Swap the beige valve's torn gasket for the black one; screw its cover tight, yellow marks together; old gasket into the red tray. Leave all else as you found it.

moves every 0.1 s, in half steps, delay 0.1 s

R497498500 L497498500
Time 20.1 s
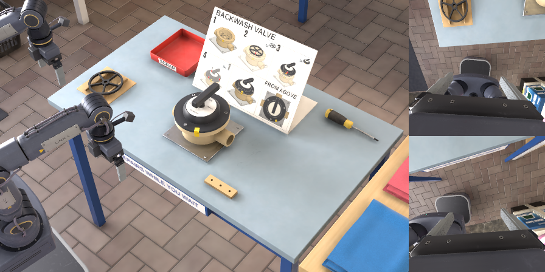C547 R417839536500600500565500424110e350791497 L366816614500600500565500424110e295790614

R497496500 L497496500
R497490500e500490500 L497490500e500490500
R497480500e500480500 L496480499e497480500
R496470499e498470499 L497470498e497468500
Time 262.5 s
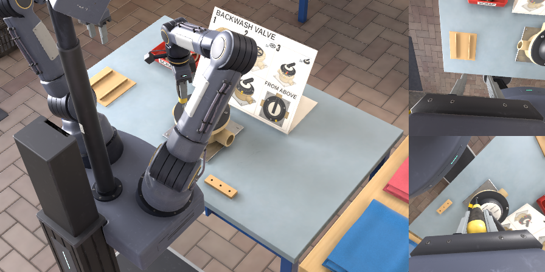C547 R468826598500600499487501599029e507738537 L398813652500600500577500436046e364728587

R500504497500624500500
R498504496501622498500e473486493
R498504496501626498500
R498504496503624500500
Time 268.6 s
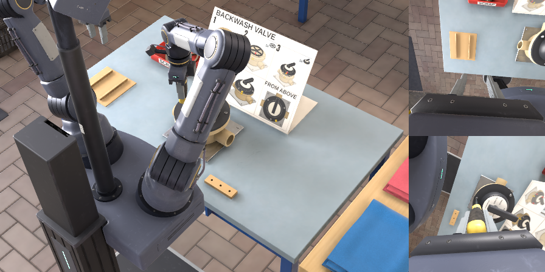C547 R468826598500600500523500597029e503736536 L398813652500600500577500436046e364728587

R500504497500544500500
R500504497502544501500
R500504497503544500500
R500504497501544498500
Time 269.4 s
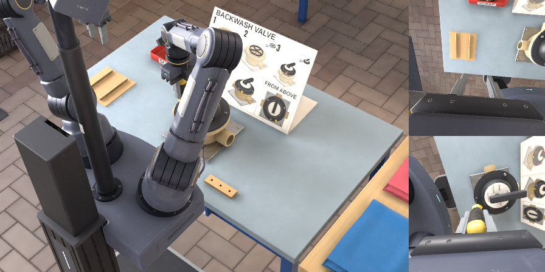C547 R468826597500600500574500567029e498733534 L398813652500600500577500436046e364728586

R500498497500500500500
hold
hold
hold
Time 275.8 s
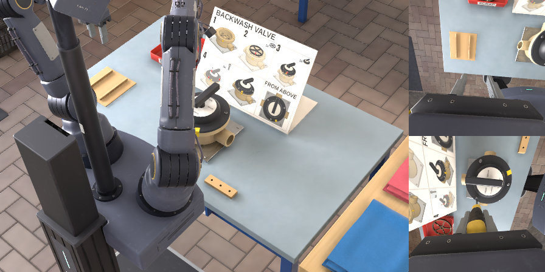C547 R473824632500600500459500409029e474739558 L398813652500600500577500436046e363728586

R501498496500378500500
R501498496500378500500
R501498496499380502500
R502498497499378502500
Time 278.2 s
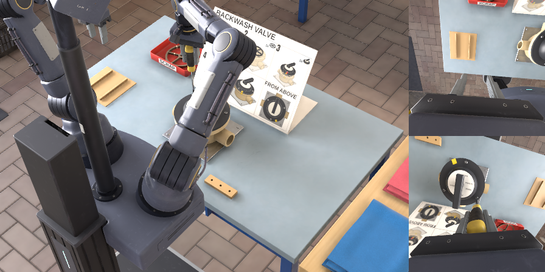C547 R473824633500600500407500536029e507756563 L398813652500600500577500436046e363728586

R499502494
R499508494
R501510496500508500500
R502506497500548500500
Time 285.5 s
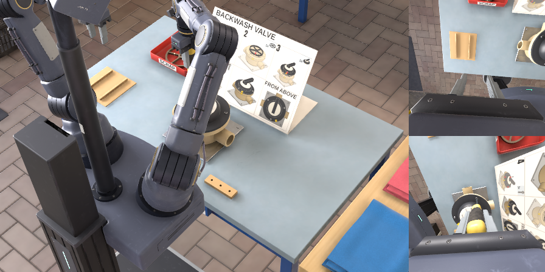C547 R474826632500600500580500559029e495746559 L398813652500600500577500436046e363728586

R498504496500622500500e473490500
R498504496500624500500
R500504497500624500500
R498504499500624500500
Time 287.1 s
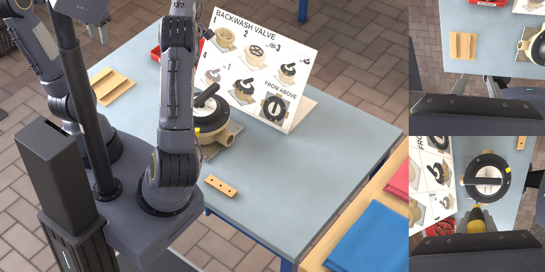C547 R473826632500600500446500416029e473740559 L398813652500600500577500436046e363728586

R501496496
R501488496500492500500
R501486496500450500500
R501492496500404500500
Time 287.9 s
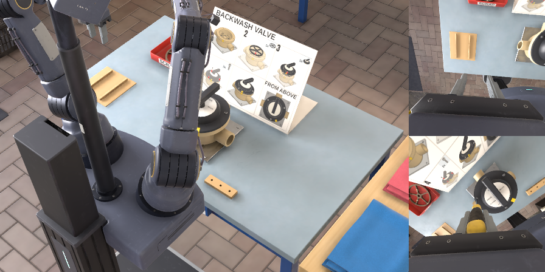C547 R473824632500600500533500405029e480740558 L398813652500600500577500436046e363728586

R501498496500378500500
R504498495500378500500
R502498497500380500500
R502498497500380500500
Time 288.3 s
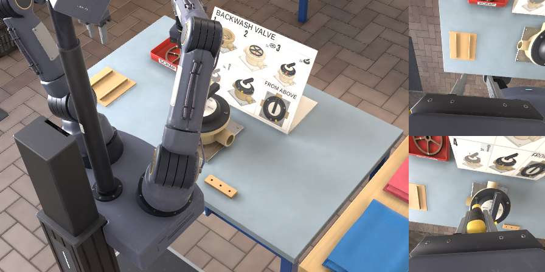C547 R473824632500600500594500466029e487742558 L398813652500600500577500436046e363728586

R501498498500378500500
R501500498500378500500
R501500498500378500500
R501498498500376500500
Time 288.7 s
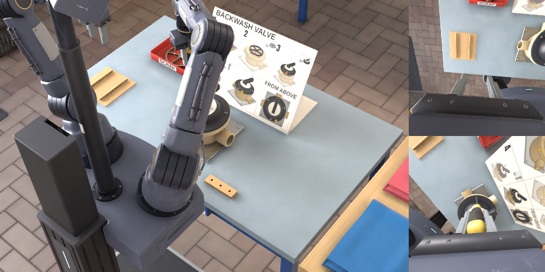C547 R473824632500600500591500542029e493745559 L398813652500600500577500436046e363728586

R501498498500376500500e533522506
R501498498500380500500
R501500498500378500500
R500498500502380501500
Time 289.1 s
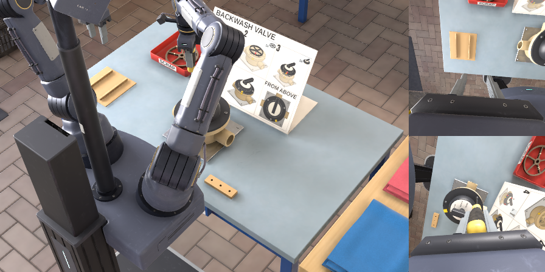C547 R474824632500600500512500599029e500749560 L398813652500600500577500436046e363728586

R498498499502378501500
R498498499500378500500
R498498499500378500500
R500498497500386500500e523526509
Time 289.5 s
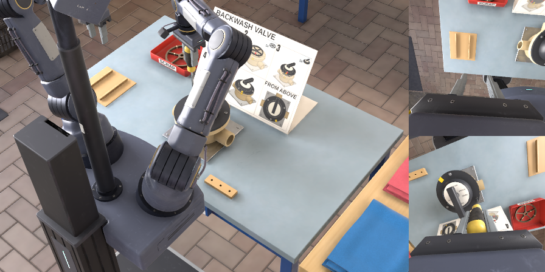C547 R473824633500600500439500579029e504753562 L398813652500600500577500436046e363728586

R500498497502430501500
R500500497502474501500
hold
hold
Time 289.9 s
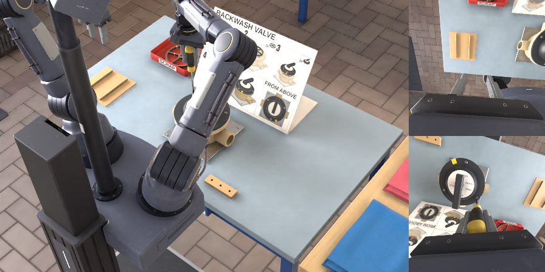C547 R473824633500600500407500536029e508757563 L398813652500600500577500436046e363728586

R501500496
R501502496500500500500
R501506496
R500508497500508500500
R500506497500550500500
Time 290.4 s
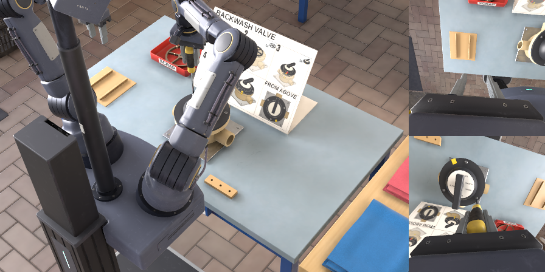C547 R473825633500600500407500536029e508757563 L398813652500600500577500436046e363728586

R501504496500594500500
R501504496500616500500
R501502496500622500500
R501502496500626500500
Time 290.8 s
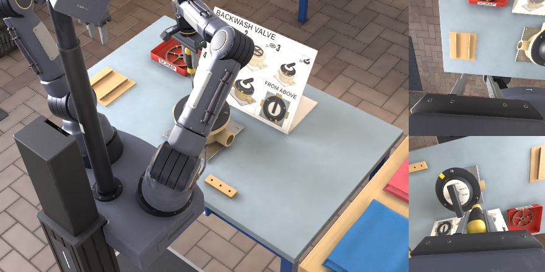C547 R474826632500600500440500580029e505754562 L398813652500600500577500436046e363728586

R501502496500622500500
R501504496500622500500
R499504494500624500500e477486498
R499504494498622499500
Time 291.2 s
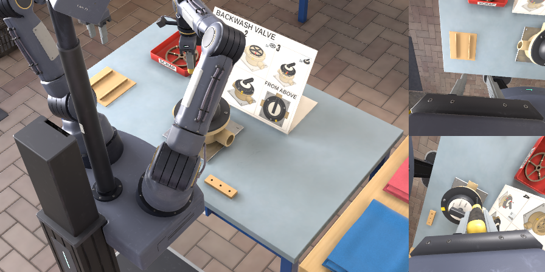C547 R474826632499600500525500597029e500749560 L398813652500600500577500436046e363728586

R499504494498624499500
R499504494500622500500
R498504496500624500500
R498504496498622499500
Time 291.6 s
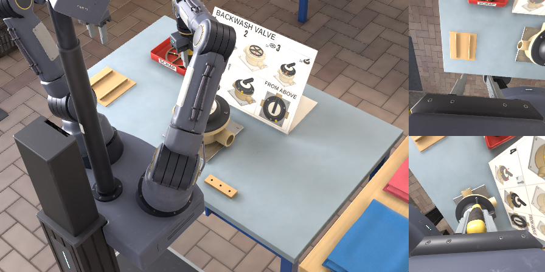C547 R474826632500600500591500541029e494745559 L398813652500600500577500436046e363728586

R498504496498626499500
R498504496500622500500
R498504496500622500500
R500504497500624500500
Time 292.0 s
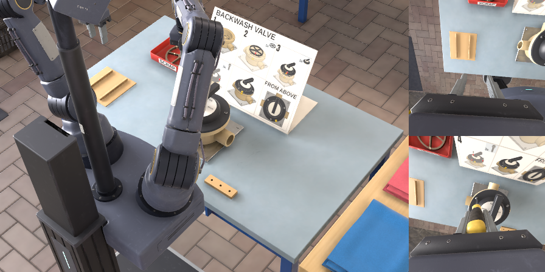C547 R473826632500600500589500454029e487742558 L398813652500600500577500436046e363728586

R500504497498626499500
R498504499498622499500
R500504497498622499500e469496502
R500504497500624500500
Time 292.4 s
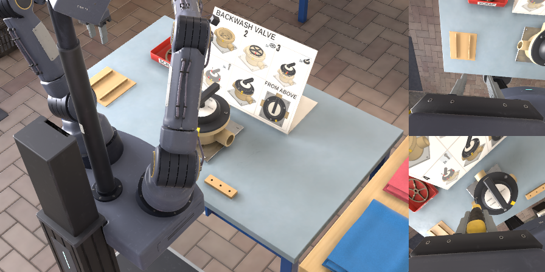C547 R473826632500600500520500402029e479741559 L398813652500600500577500436046e363728586

R500504497500614500500
R500504497500574497500
R500504497500526497500
R501504496500506500500
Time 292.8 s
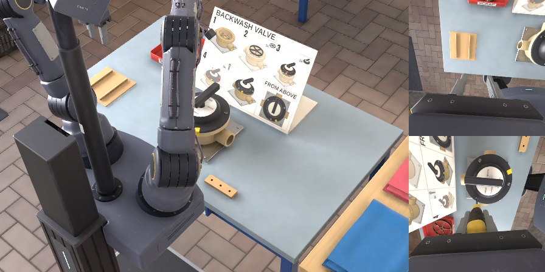C547 R473826632500600500450500413029e473740559 L398813652500600500577500436046e363728586

hold
R501502496
R501494496
R501488496500492500500
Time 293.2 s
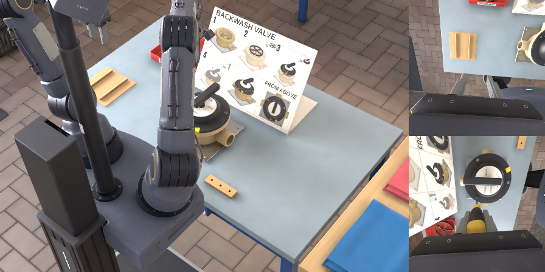C547 R473826632500600500445500416029e473740559 L398813652500600500577500436046e363728586

R501488496500450500500
R501492496500404500500
R501496496500380500500
R501498496500380500500
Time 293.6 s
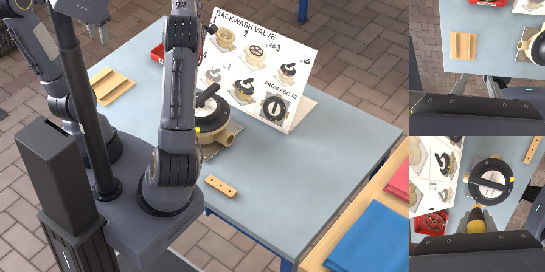C547 R473825632500600500468500405029e476740558 L398813652500600500577500436046e363728586

R501500496500380500500
R501498496500378500500
R501498496500378500500
R501498496500378500500
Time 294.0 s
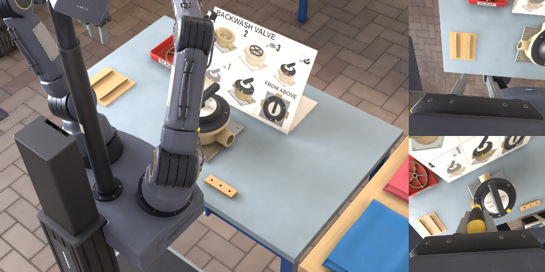C547 R473824632500600500562500422029e483741558 L398813652500600500577500436046e363728586

R502498497499378502500
R502498497499378502500
R502500497500376500500
R501500498500380500500e536518504
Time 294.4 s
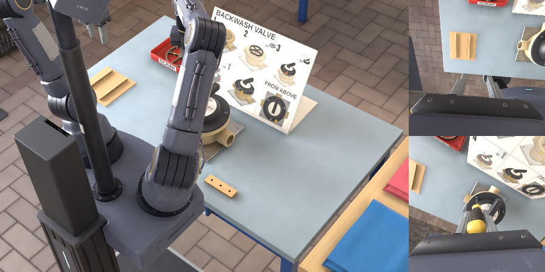C547 R473824632500600500599500488029e490743558 L398813652500600500577500436046e363728586

R501498498500380500500
R501498498502378501500
R501498498502380501500
R501498498500376500500
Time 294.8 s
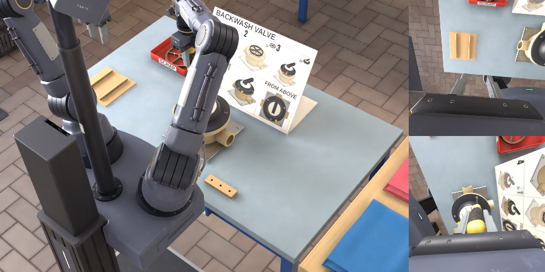C547 R474824632500600500572500569029e497747559 L398813652500600500577500436046e363728586

R500498500500376500500
R500498500502380501500
R498498499502378501500
R500500497500378500500
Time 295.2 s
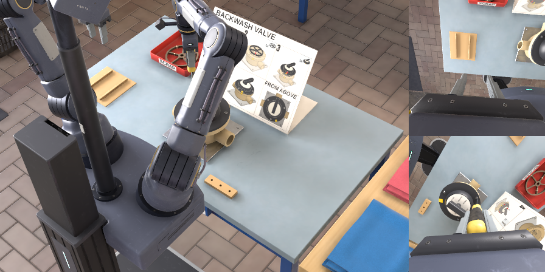C547 R474824632500600500480500598029e502751561 L398813652500600500577500436046e363728586

R498498499500378500500
R498498499500386500500e523528509
R500498497502428501500
R501500496502472501500
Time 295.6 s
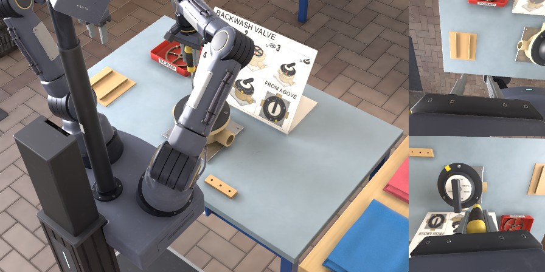C547 R473824633500600499412500547029e507756562 L398813652500600500577500436046e363728586

hold
hold
hold
R498502499
R498506499
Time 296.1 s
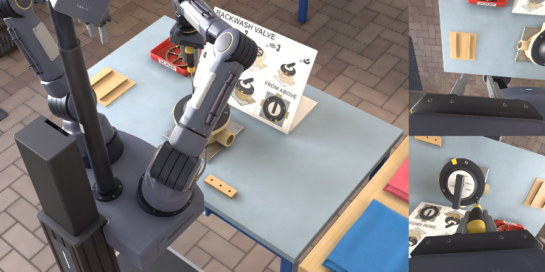C547 R473825632500600500407500536029e508757562 L398813652500600500577500436046e363728586

R500510497500508500500
R502506497500548500500
R502504497500594500500
R501504496500618500500
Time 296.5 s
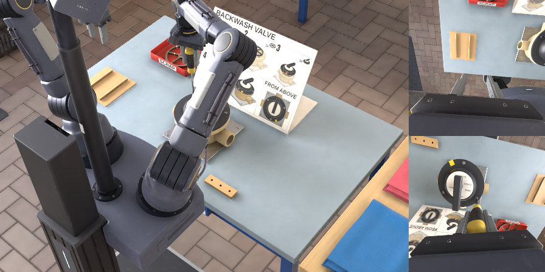C547 R473826633500600500413500548029e507756563 L398813652500600500577500436046e363728586

R501502496500622500500
R501502496500624500500
R501502496500622500500
R498502496501622498500
